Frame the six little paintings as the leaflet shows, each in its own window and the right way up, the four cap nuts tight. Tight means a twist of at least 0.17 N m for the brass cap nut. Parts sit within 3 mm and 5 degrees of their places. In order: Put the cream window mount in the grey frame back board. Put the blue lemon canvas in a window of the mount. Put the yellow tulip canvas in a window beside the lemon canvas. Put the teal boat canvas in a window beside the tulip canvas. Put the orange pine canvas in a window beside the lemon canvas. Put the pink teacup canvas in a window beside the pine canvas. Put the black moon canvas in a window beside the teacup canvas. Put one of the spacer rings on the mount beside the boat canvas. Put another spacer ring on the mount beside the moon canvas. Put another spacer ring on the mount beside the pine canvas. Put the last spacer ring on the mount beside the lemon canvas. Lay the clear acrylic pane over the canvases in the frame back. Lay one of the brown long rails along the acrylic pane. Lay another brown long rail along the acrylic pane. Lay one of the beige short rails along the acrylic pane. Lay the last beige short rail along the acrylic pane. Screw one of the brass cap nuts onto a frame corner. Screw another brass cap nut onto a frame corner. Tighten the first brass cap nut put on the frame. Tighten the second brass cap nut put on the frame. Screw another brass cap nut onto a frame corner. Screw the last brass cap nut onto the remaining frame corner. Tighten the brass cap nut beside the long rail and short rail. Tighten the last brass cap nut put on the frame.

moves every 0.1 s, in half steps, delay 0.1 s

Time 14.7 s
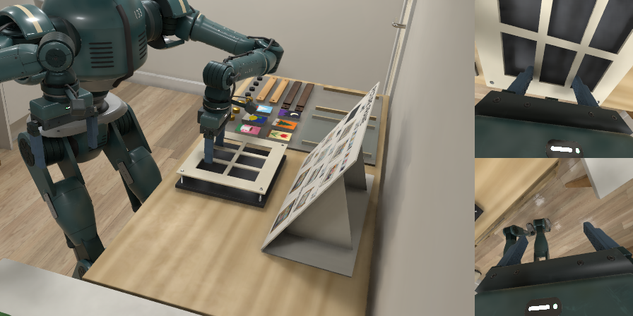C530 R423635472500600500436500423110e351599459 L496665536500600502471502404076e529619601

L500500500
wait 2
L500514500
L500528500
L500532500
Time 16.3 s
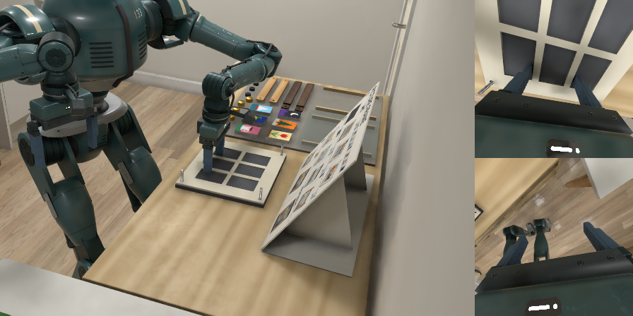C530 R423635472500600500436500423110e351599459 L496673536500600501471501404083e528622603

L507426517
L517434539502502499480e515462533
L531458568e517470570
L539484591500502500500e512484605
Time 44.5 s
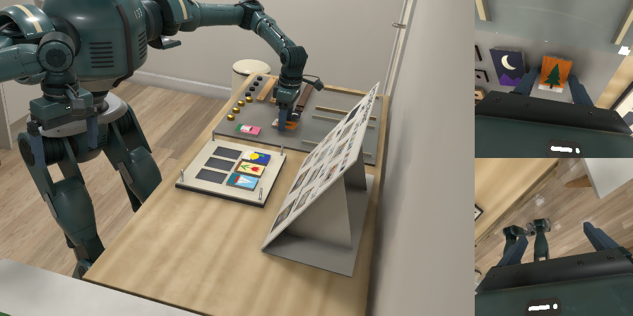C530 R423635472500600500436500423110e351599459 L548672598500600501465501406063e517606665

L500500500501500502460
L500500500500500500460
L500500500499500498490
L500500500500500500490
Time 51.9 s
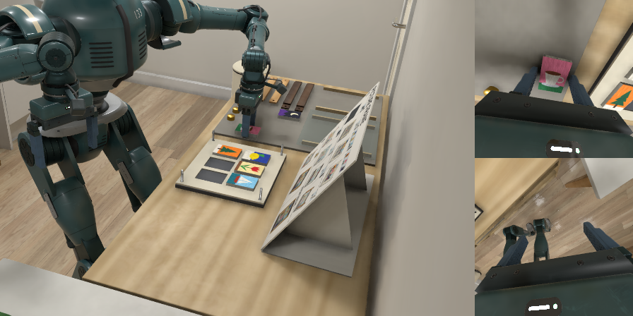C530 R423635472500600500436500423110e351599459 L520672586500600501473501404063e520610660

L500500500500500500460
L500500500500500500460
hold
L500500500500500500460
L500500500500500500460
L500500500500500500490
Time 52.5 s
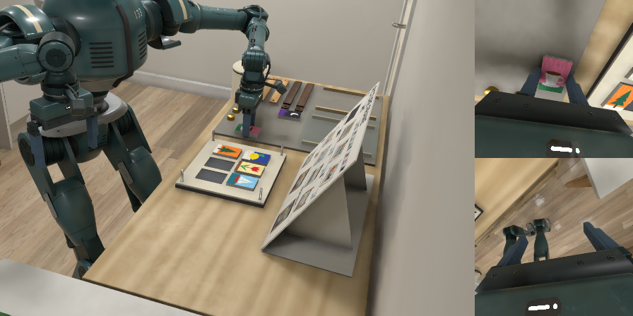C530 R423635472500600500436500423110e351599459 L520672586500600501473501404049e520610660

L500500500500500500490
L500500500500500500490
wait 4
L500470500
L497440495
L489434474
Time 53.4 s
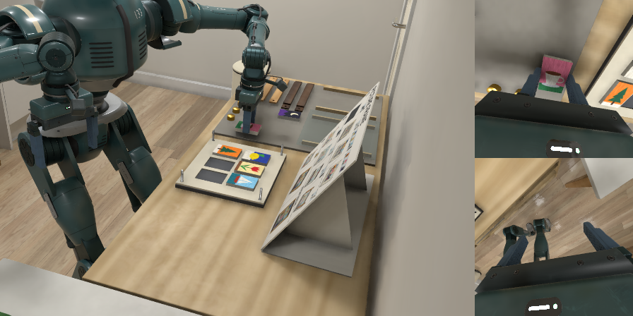C530 R423635472500600500436500423110e351599459 L520668586500600501473501404049e520609660

L479448446
L472470419
L463490402500502500500e542524387
L461500394e535520375
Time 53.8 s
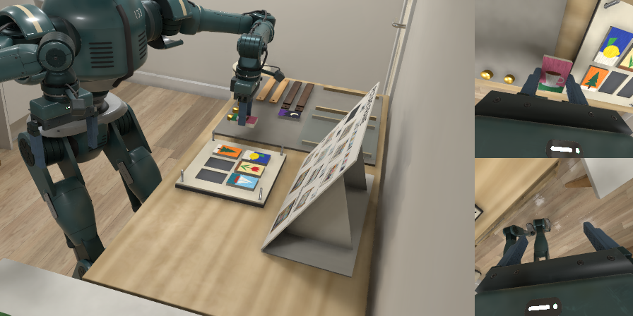C530 R423635472500600500436500423110e351599459 L515659572500600501473501404049e526611648

L459500393500502500500
L459500393
L461502394498502501500
L464510404
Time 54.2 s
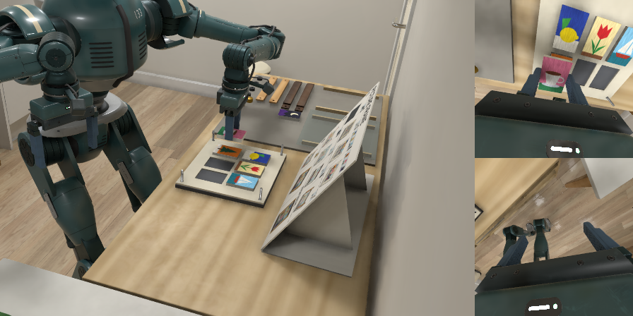C530 R423635472500600500436500423110e351599459 L506659549500600502471502404049e532615621

L467518418498502501500
L479534446
L492546477
L499534496
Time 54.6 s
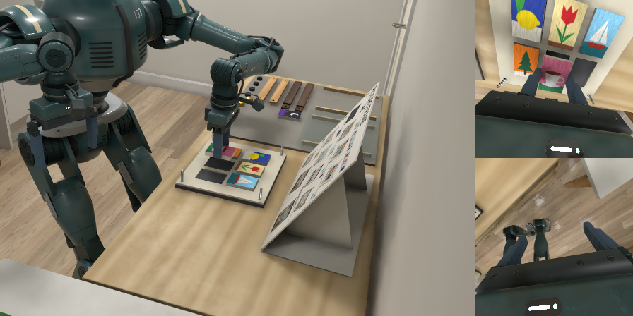C530 R423635472500600500436500423110e351599459 L500664534500600501470501405049e529619602

hold
hold
hold
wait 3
L502508501
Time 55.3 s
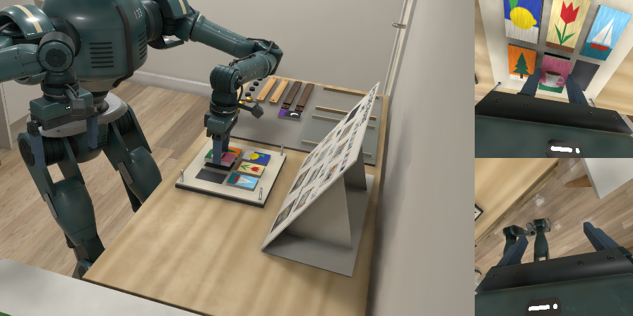C530 R423635472500600500436500423110e351599459 L500667534500600501470501405049e529621603

L502516501499500498500
L500518500
L500514500
L500512500
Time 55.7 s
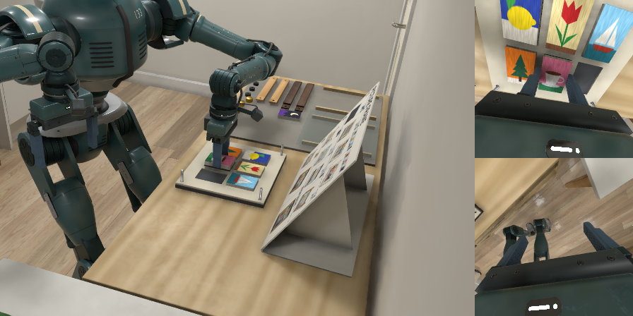C530 R423635472500600500436500423110e351599459 L500670534500600501470501405049e528622603

L500510500
L500506500
hold
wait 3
L500504500500500500515
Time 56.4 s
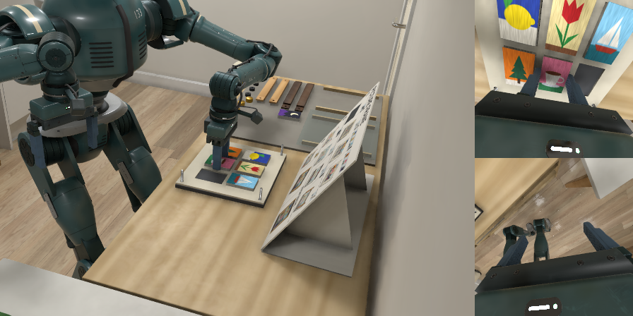C530 R423635472500600500436500423110e351599459 L500671535500600501470501405049e528623603

L500504500500500500505
hold
hold
hold
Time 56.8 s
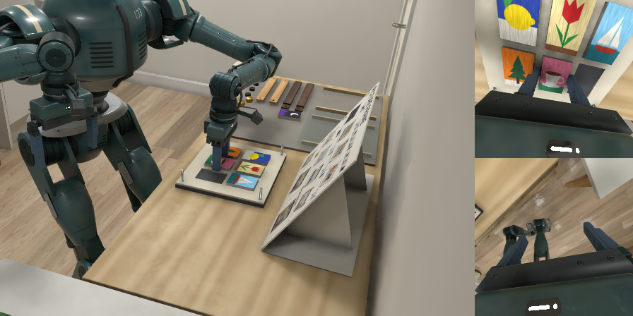C530 R423635472500600500436500423110e351599459 L500672534500600501470501405054e528623603

hold
L500472500
L503444503e507470496
L511430518e514458515
L525438541502500499509e514468536
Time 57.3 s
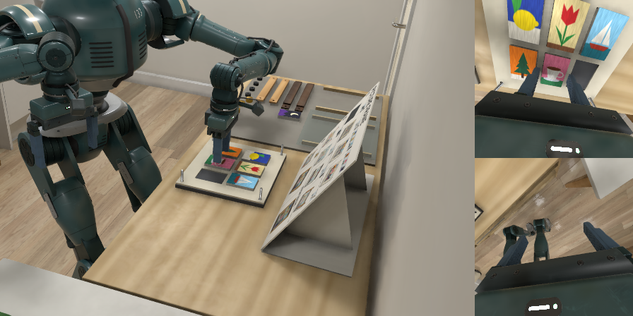C530 R423635472500600500436500423110e351599459 L501664535500600501470501405054e529620603

L542462565e513482571
L553488583500498500500e510484599
L558500592
L560500594500498500500
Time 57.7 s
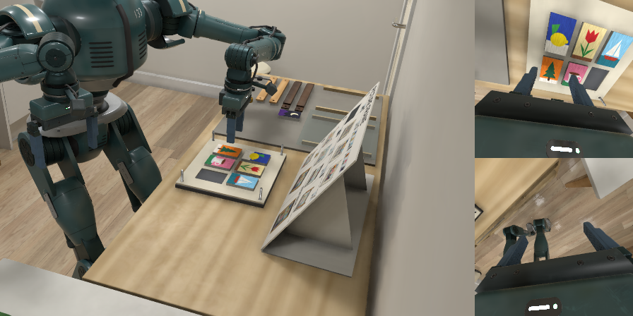C530 R423635472500600500436500423110e351599459 L510657550500600501471501404063e532615617

L560500594
L560500594502498499500
L560500594
L560500594500498500500
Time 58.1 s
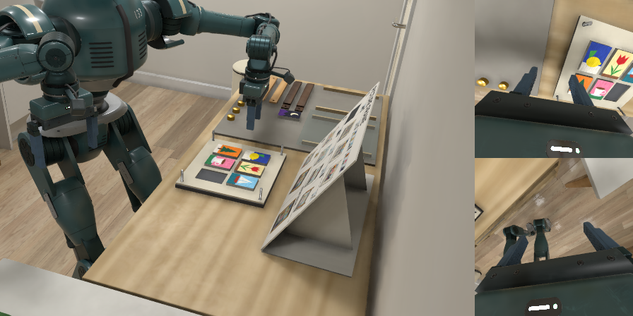C530 R423635472500600500436500423110e351599459 L523657570500600501472501404063e529611641

L560500594500496500500
L558500592
L558500592502498499500
L560500594502498499500
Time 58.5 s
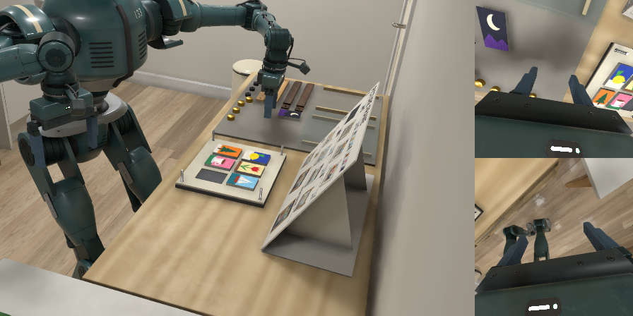C530 R423635472500600500436500423110e351599459 L536657590500600500474500403063e520606661

L560500594
L558502592500498500500
L553514581
L543530567502498499500
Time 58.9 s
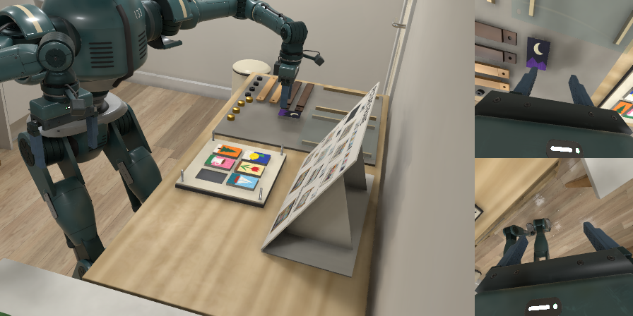C530 R423635472500600500436500423110e351599459 L549658610500600500475500403063e511600673

L525544541
L510546516
L503532503
hold
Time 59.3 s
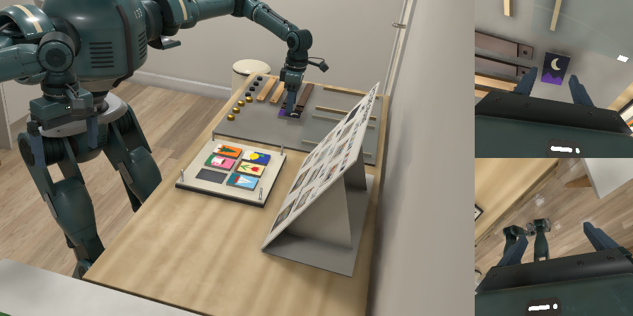C530 R423635472500600500436500423110e351599459 L554667618500600501476501403063e508599675

hold
hold
hold
L498516499498498501500
L497532497
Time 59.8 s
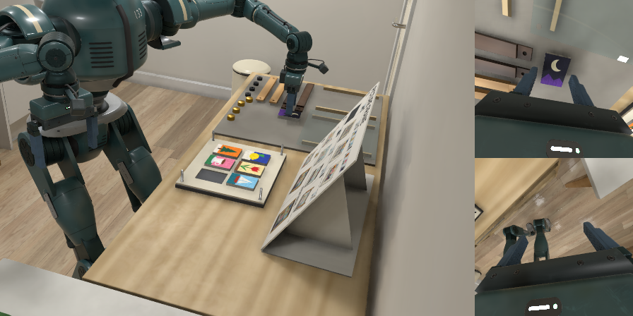C530 R423635472500600500436500423110e351599459 L554667618500600501476501403063e508599675

L499530498
L500516500
L500506500
hold
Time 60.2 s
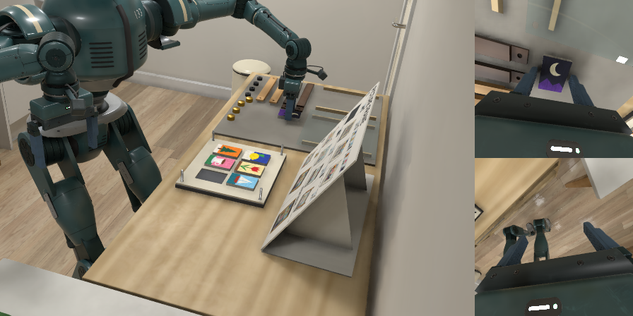C530 R423635472500600500436500423110e351599459 L553672617500600501477500403063e509600674

hold
L500500500500500500460
L500498500500500500460
L500498500500500500460
L500500500
hold
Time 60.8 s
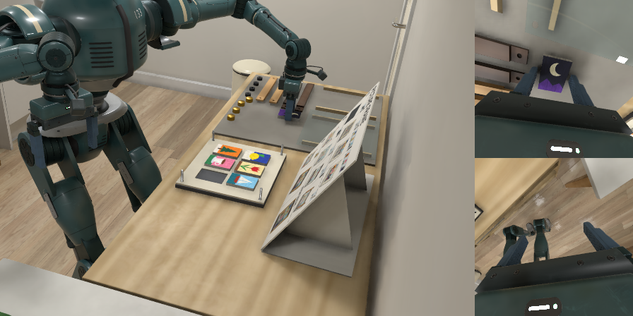C530 R423635472500600500436500423110e351599459 L553672617500600501477500403060e509600674

L500500500500500500460
L500500500500500500490
L500500500500500500490
L500500500500500500490
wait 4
L500470500
L497442497
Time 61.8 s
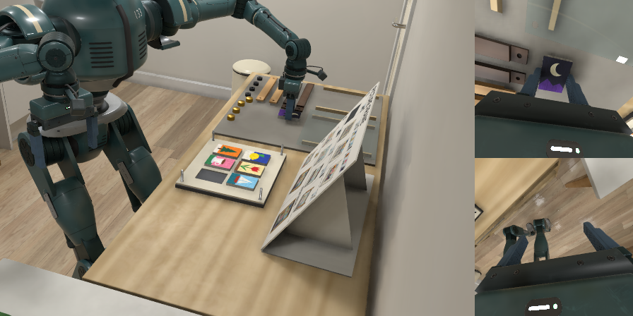C530 R423635472500600500436500423110e351599459 L553672617500600501477501403049e509599675

L486434477
L473446453
L457470427500502500500
L447490411
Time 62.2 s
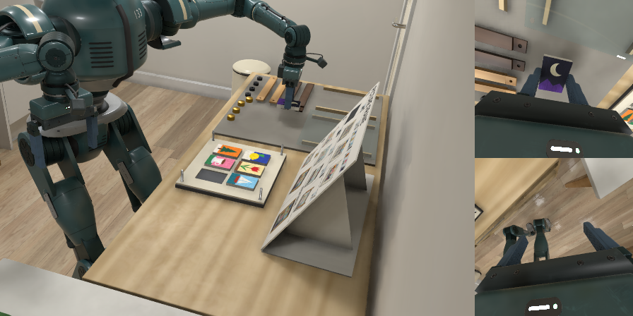C530 R423635472500600500436500423110e351599459 L549659610500600501477501403049e511600673

L443500404500502500500e545522453
L445500403
L445498403498502501500
L441500404499502502500
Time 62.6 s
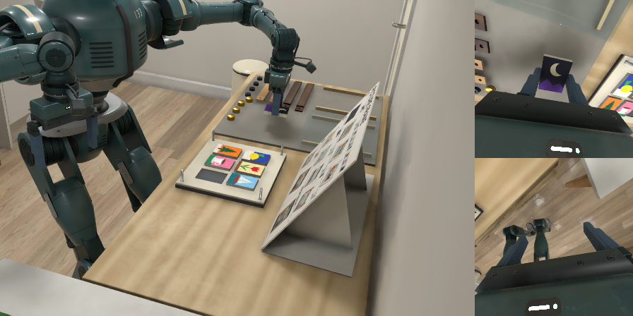C530 R423635472500600500436500423110e351599459 L539659592501600501476501403049e518604664

L443500404
L443500404500502500500
L443502404500504500500
L441502404
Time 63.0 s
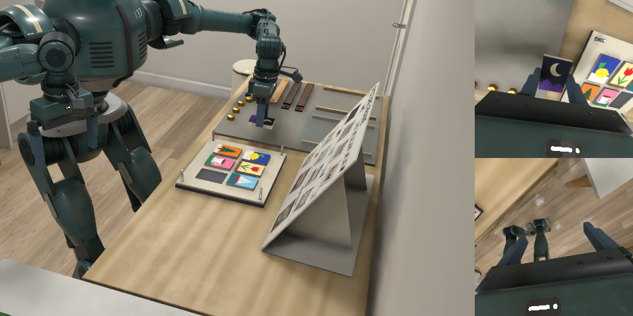C530 R423635472500600500436500423110e351599459 L527659572500600501474501403049e527610646

L443500404498502501500
L443500404
L443500404498502501500e503508389
L443500404e495504389
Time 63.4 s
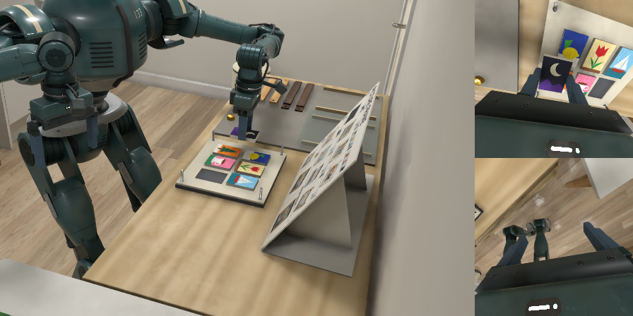C530 R423635472500600500436500423110e351599459 L514659551500600500473500404049e531616622

L443500404500502500500e487504392
L444502407
L447508413498502501500
L455518425
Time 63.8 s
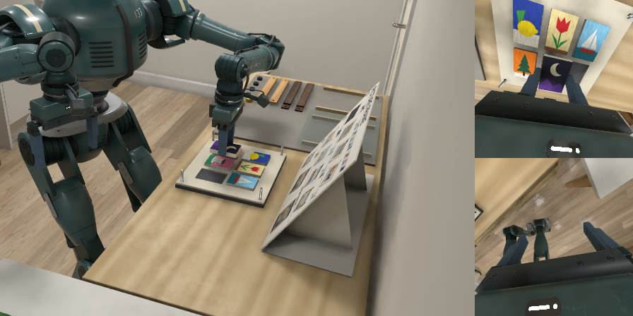C530 R423635472500600500436500423110e351599459 L502659530500600501471501404049e529616598

L473534453498502501500
L488544480
L499532496
hold
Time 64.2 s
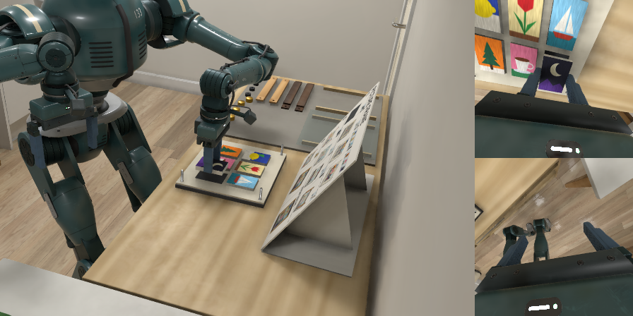C530 R423635472500600500436500423110e351599459 L495666519500600500470500405049e524620587

hold
L498500501
hold
L500500500
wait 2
L500508500502500499500
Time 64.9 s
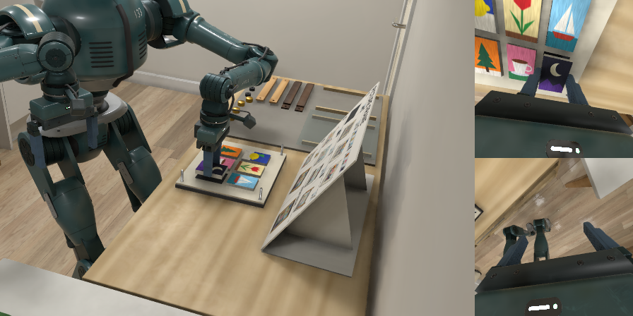C530 R423635472500600500436500423110e351599459 L495667519500600500470500405049e524621588

L501516502
L501518502
L501514502
L500512500
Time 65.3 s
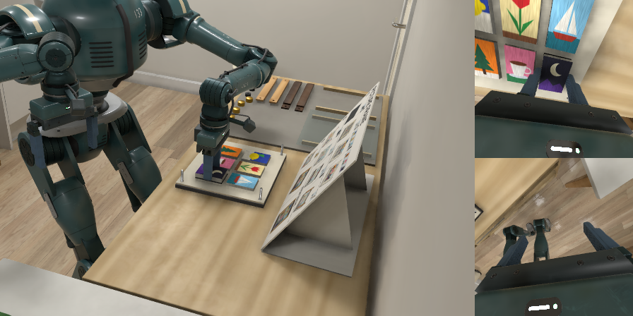C530 R423635472500600500436500423110e351599459 L495670519500600501470501405049e523622588

L500510500
L500506500
hold
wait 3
L500502500500500500514
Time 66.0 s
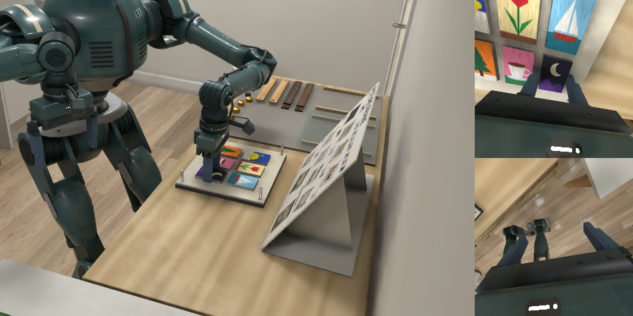C530 R423635472500600500436500423110e351599459 L495672519500600500470501405049e523623588

L500502500500500500505
hold
hold
hold
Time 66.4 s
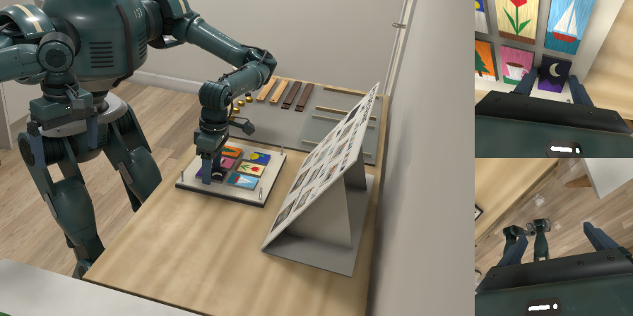C530 R423635472500600500436500423110e351599459 L495672519500600500470500405063e523623588

hold
hold
hold
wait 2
L500474500
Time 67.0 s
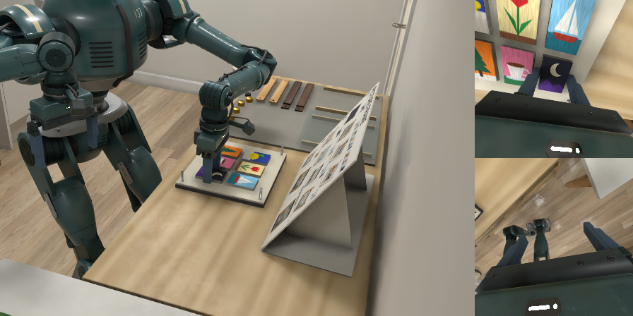C530 R423635472500600500436500423110e351599459 L495672519500600501470501405054e523623588

L501446504
L507432519e515464508
L514436538500500500482e523464531
L524460566
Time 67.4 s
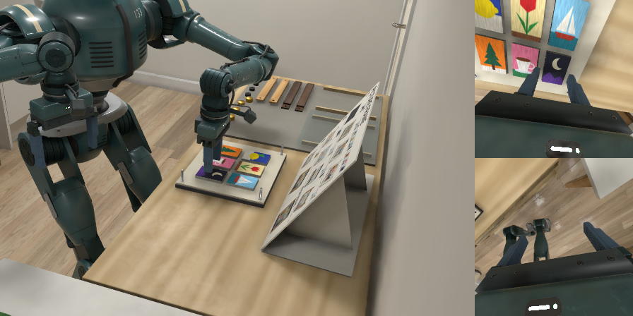C530 R423635472500600500436500423110e351599459 L496661522500600500470500405054e526616591

L532486589
L537500600502500501500
L538500602
L538500602
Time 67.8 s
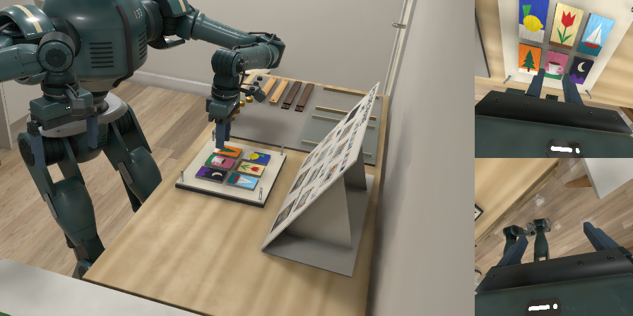C530 R423635472500600500436500423110e351599459 L502657538500600500470500405036e531616606

L537502600
L537502600
L537502600
L538500602502498499500
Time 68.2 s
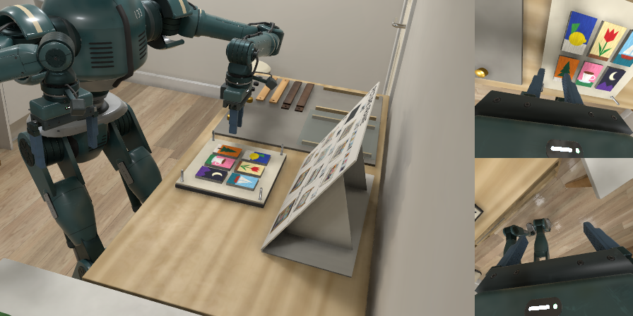C530 R423635472500600500436500423110e351599459 L510657560500600500470500405036e531614631

L537500600
L535500600
L532500603
L526500605
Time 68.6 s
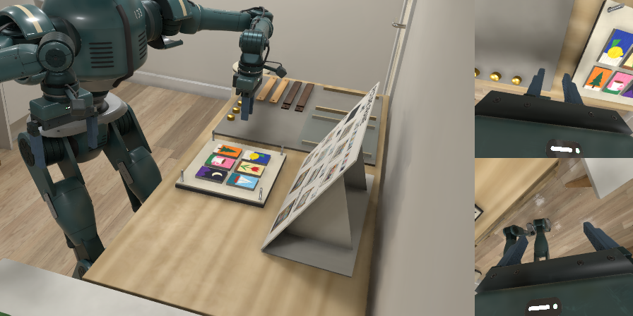C530 R423635472500600500436500423110e351599459 L519657584500600501471501404036e520606661

L522500606
L516500605
L512500607
L506500608e402452566
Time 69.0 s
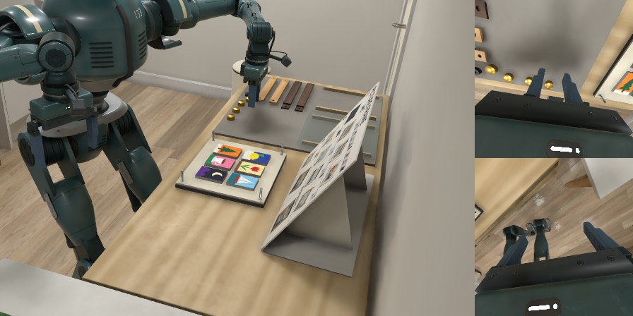C530 R423635472500600500436500423110e351599459 L523657604500600501471501404036e506597677

L504500607e401458554
L498500606
L492502608
L490500608
